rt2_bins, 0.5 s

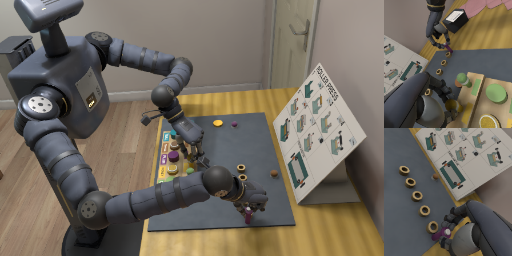R 665 -275 69, 0 0 -100, 76 65 0, 16, tips 16 32 124, 24 62 125, 6 64 125, -10 40 60, -21 40 54. L 468 -98 96, 0 -1 -100, -87 49 0, 16, tips 16 -31 124, 24 -61 125, 7 -62 124, -10 -43 56, -22 -41 51. Base. Camera 679 -892 848, -19 77 -61, 98 17 -9

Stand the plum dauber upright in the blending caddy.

0 127 128 145 128 128 128 251 127 123 130 128 130 129 128 131 129 128 129 126 127 128 126 128 128 129 128 128 128 199 125 158 141 131 112 133 129 113 134 128 128 128 128 128 128 128 128 128
